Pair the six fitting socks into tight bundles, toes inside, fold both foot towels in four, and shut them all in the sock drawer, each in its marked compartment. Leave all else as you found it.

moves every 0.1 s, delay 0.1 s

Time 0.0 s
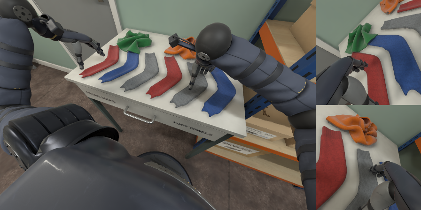C557 R542580337500600500550500587096t515488623i521606624m504606625r487607622l472604602e597557278 L426573358500600500451500413096t515512623i521394624m504394625r487393622l472396602e382578289 E530557

hold
R500498500 L500498500
R500494500e500494500 L500494500e500494500
R500489500e500489500 L500489500e500489499
R500484499e500484500 L500484499e500484499
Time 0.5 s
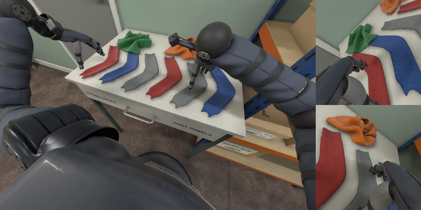C557 R542580337500600500550500587096t515488623i521606624m504606625r487607622l472604602e597557278 L426573358500600500451500413096t515512623i521394624m504394625r487393622l472396602e382578289 E530557

R500480499e500480500 L500479499e500480501
R500475500e500477500 L500475500e500477503
R501475500e500477500 L500475500e500478503
R500479500e500480500 L500479500e500480501
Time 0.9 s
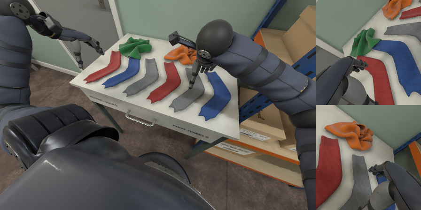C557 R542578337500600500549500587096t515488623i521606624m504606625r487607622l472604602e597556279 L426571358500600500451500413096t515512623i521394624m504394625r487393622l472396602e382577290 E530557

R500482500e500482500 L500482500e500481499
R500481500e500481500 L500481500e500480499
R500480500e500479500 L501480500e500479500
R500479499e500479500 L501479500e500479500
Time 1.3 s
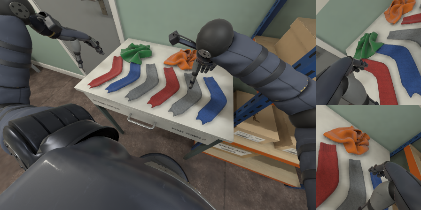C557 R542579337500600500549500587096t515488623i521606624m504606625r487607622l472604602e597556279 L426571358500600500451500413096t515512623i521394624m504394625r487393622l472396602e382577290 E530557

R500479499e500479500 L500479500e500479500
R500479500e500479500 L500478499e500479500
R500479500e500479500 L500478499e500479500
R500479500e500479500 L500479500e500479500
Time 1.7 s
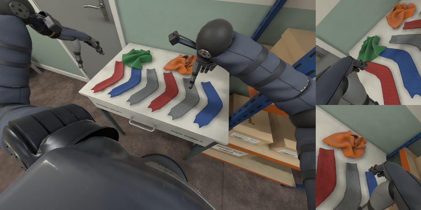C557 R542579337500600500550500587096t515488623i521606624m504606625r487607622l472604602e597556279 L427571358500600500451500413096t515512623i521394624m504394625r487393622l472396602e382577290 E530557

R500479500e500480500 L500480500e500480500
R500480500e500480500 L500481500e500481500
R500482500e500481500 L500481500e500481500
R501482500e501481500 L500481500e500481500
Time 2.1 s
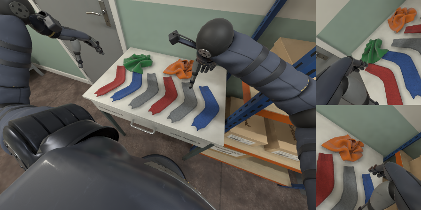C557 R542579337500600500549500587096t515488623i521606624m504606625r487607622l472604602e597556279 L426571358500600500451500413096t515512623i521394624m504394625r487393622l472396602e382577290 E530557

R501481499e500481500 L500481500e500481500
R500480499e500481500 L500481500e500481500
R500482500e500482500 L500482499e500482499
R500486500e500484500 L500486499e500484497
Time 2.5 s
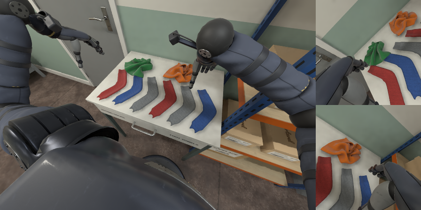C557 R542579337500600500549500587096t515488623i521606624m504606625r487607622l472604602e597556279 L426571358500600500451500413096t515512623i521394624m504394625r487393622l472396602e382577290 E530557

R500492500e501490499 L500491500e500489497
R500497500
hold
hold
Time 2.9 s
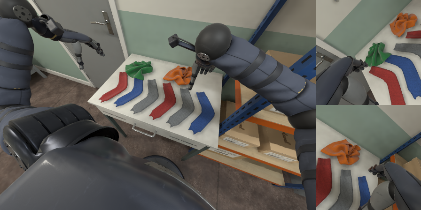C557 R542581337500600500550500587096t515488623i521606624m504606625r487607622l472604602e597557278 L426573358500600500451500413096t515512623i521394624m504394625r487393622l472396602e382578289 E530557

hold
hold
B499500500
B493500500
B481500500
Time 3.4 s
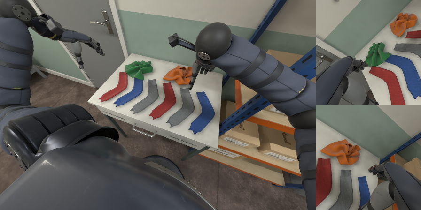C557 R542580337500600500550500587096t515488623i521606624m504606625r487607622l472604602e597557278 L426573358500600500451500413096t515512623i521394624m504394625r487393622l472396602e381578289 E530557

B468500500
L498498495 B457500500
B449500500
B442500500
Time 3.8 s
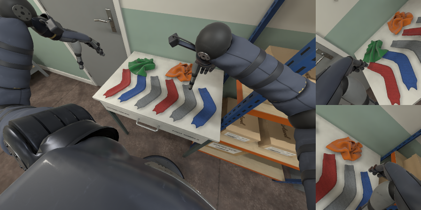C557 R542580337500600500549500587096t515488623i521606624m504606625r487607622l472604602e596557276 L426573358500600500451500413096t515512623i521394624m504394625r487393622l472396602e380578287 E530557

B438500500
R500499499 B437500500
B439500500
B444500500
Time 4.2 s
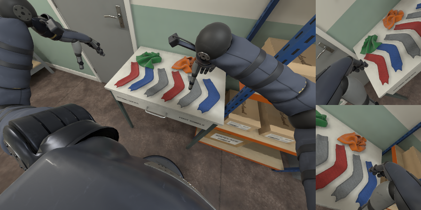C557 R542580337500600500549500587096t515488623i521606624m504606625r487607622l472604602e596557276 L426573358500600500451500413096t515512623i521394624m504394625r487393622l472396602e380578287 E530557

B451500500
B459500500
B470500500
B483500500
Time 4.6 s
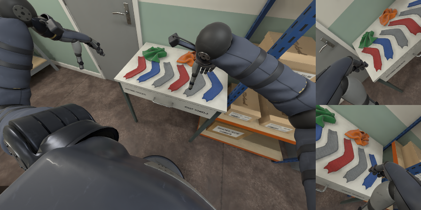C557 R542580337500600500550500587096t515488623i521606624m504606625r487607622l472604602e597557278 L427573358500600500451500413096t515512623i521394624m504394625r487393622l472396602e381578289 E530557

hold
hold
hold
hold
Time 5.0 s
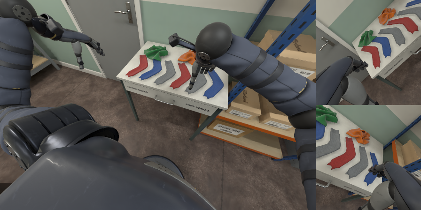C557 R542580337500600500550500587096t515488623i521606624m504606625r487607622l472604602e597557278 L426573358500600500451500413096t515512623i521394624m504394625r487393622l472396602e381578289 E530557

hold
hold
hold
R505501501500499500500 L509502499500502500500
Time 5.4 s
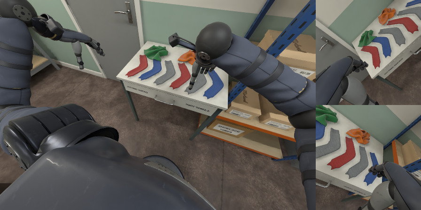C557 R542580337500600500550500587096t515488623i521606624m504606625r487607622l472604602e597557279 L426573358500600500451500413096t515512623i521394624m504394625r487393622l472396602e382578290 E530557

R510501501e510493494 L518503497500504500500
R513501501500499500500e513490492 L522502496500505500500
R514501501500498500500e513492491 L524503496500506500500
R514502502500498500500e514491490 L525504497500506500500
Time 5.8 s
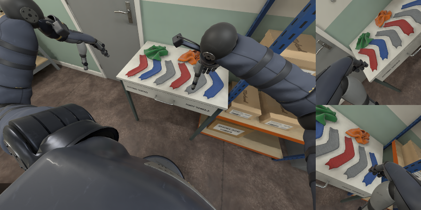C557 R546580337500600500548500588096t515488623i521606624m504606625r487607622l472604602e602554275 L434574357500600500445500416096t515512623i521394624m504394625r487393622l472396602e381576291 E530557

R514502502500498500500e512489491 L525504496500506500500
R515502501500498500500e513493490 L526504496500506500500
R515501502 L528503496500507499500
R516502502500498500500 L529505495500507499500
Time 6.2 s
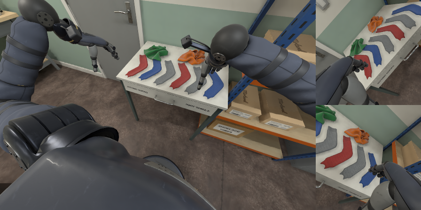C557 R553581338500600500545500589096t515488623i521606624m504606625r487607622l472604602e608551271 L445576356499600500438500422096t515512623i521394624m504394625r487393622l472396602e382572294 E530557

R517502502500497500500 L530505496500507500500
R517502502 L530505496500507500500
R517502502500498500500 L531505495500507500500
R518503502500498500500 L531505495500507499500
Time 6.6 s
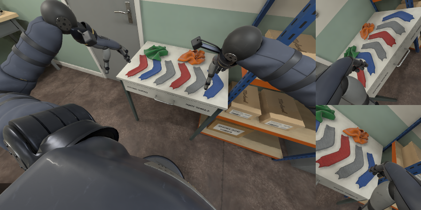C557 R560582339500600500542500591096t515488623i521606624m504606625r487607622l472604602e612552267 L458578354499600500430499429096t515512623i521394624m504394625r487393622l472396602e382565300 E530557

R518503501500498500500 L531505495500508499500
R518502502500498500500 L532505495500508500500
R518502502500498500500 L532505496500507500500
R517502502500497500500 L531505496500507499500
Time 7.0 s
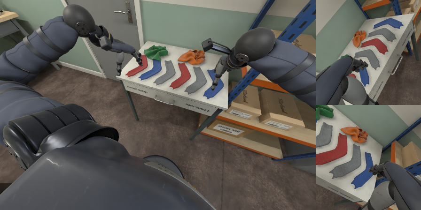C557 R568583340500600500539500592096t515488623i521606624m504606625r487607622l472604602e616553262 L473580352499600500422499438096t515512623i521394624m504394625r487393622l472396602e385554307 E530557

R517502502 L530505495500508499500
R517502502500498500500 L530504495500508499500
R517502502500498500500 L530504496500507499500
R517502502500498500500 L529505496500506500500e518476518
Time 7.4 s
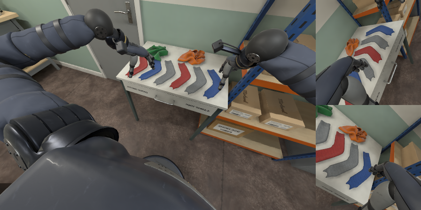C557 R575584341500600500536500593096t515488623i521606624m504606625r487607622l472604602e619554258 L486582350500600499415499447096t515512623i521394624m504394625r487393622l472396602e391540314 E530557

R516502502501498500500 L528504496500506500500
R515502502501498500500 L527504496500507499500
R514502501500498500500 L526504496501506499500
R513502501500498500500 L524504496501506500500
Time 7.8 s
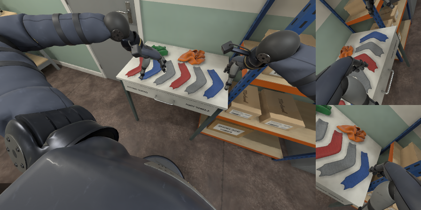C557 R582585342500600500533500594096t515488623i521606624m504606625r487607622l472604602e622554255 L498584349500600499410499456096t515512623i521394624m504394625r487393622l472396602e400531322 E530557

R513501501 L523503497500506500500
R513501501500499500500 L522503497500505499500
R511501502500498500500 L519503497500504499500
R506501501 L511502498
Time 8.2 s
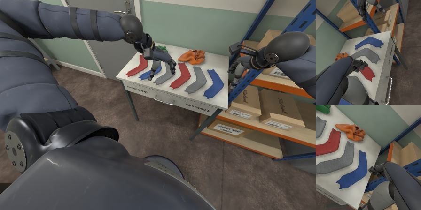C557 R587586343500600500531500595096t515488623i521606624m504606625r487607622l472604602e623555252 L508586347500600500407500464096t515512623i521394624m504394625r487393622l472396602e408525327 E530557

R502500500
hold
hold
L500500500500501500500
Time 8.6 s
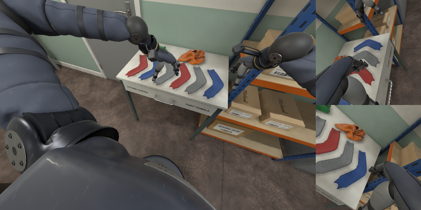C557 R589586343500600500530500595096t515488623i521606624m504606625r487607622l472604602e624555252 L510586347500600500406500465096t515512623i521394624m504394625r487393622l472396602e409524327 E530557

hold
B500500502
B500500509
B500500519
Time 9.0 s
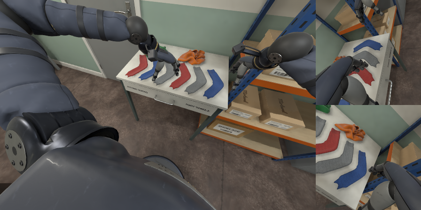C557 R589586343500600500530500595096t515488623i521606624m504606625r487607622l472604602e623555253 L510586347500600500406500465096t515512623i521394624m504394625r487393622l472396602e409524327 E530557

B500500529
R498500501 L498500500 B500500537
B500500546
B500500554
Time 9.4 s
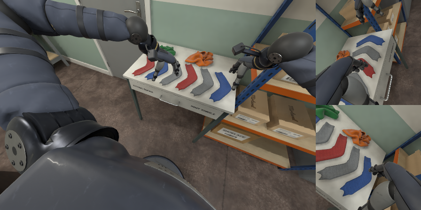C557 R588586343500600500530500595096t515488623i521606624m504606625r487607622l472604602e623555255 L510586347500600500406500465096t515512623i521394624m504394625r487393622l472396602e407525326 E530557

R499499500 L499500500500499500500 B500500561
B500500566
B500500571
R499500500 B500500575
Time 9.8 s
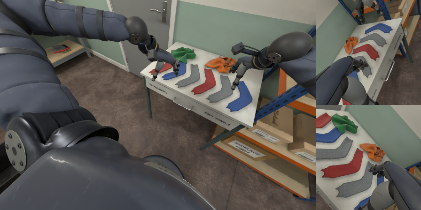C557 R588586343500600500530500595096t515488623i521606624m504606625r487607622l472604602e622555256 L510586347500600500406500465096t515512623i521394624m504394625r487393622l472396602e406525325 E530557

B500500578
L499499500 B500500580
B500500581
B500500580
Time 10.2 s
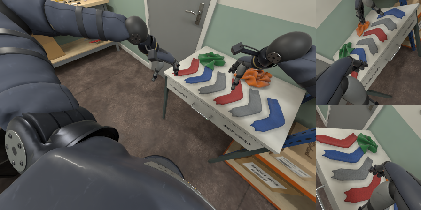C557 R588586343500600500530500595096t515488623i521606624m504606625r487607622l472604602e622555257 L510586347500600500406500465096t515512623i521394624m504394625r487393622l472396602e406525324 E530557

B500500578
B500500575
B500500570
B500500565
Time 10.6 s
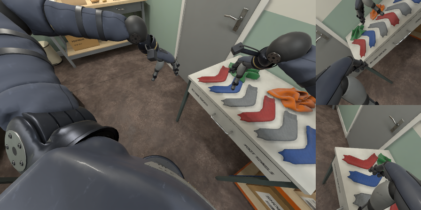C557 R588586343500600500530500595096t515488623i521606624m504606625r487607622l472604602e622555256 L510586347500600500406500465096t515512623i521394624m504394625r487393622l472396602e406525325 E530557

L501500499 B500500559
B500500552
R501500499 B500500543
B500500535
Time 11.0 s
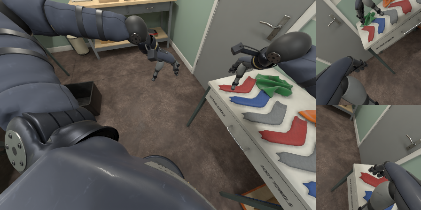C557 R588586343500600500530500595096t515488623i521606624m504606625r487607622l472604602e623555254 L510586347500600500406500465096t515512623i521394624m504394625r487393622l472396602e408525326 E530557

B500500526
R501500499 B500500517
R502500499 L502500499500501500500
B505500495
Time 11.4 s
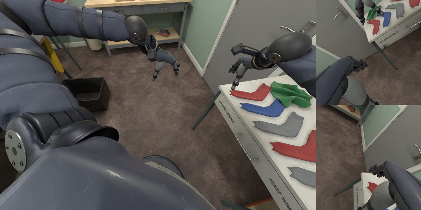C557 R588586343500600500530500595096t515488623i521606624m504606625r487607622l472604602e624555252 L510586347500600500406500465096t515512623i521394624m504394625r487393622l472396602e409525327 E530557

B515500481
B526499467
R504503502 L504502504 B536499454
B545498445
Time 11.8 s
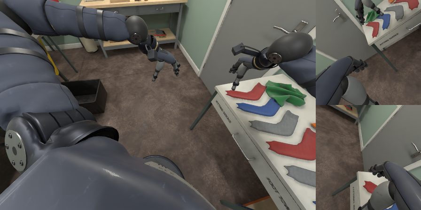C557 R589586343501600500530499595096t515488623i521606624m504606625r487607622l472604602e626555252 L511586347500600500406500465096t515512623i521394624m504394625r487393622l472396602e413524332 E530557

L503500501 B553497436
R502500500 B558496430
R502500500 L502500500 B560496428
B560496428
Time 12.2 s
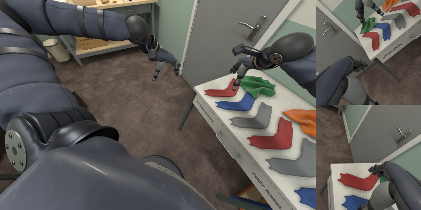C557 R589586343500600500530500595096t515488623i521606624m504606625r487607622l472604602e627555251 L511586347500600500406500465096t515512623i521394624m504394625r487393622l472396602e415524333 E530557

B559496429
B555496433
B549497441
B541498452
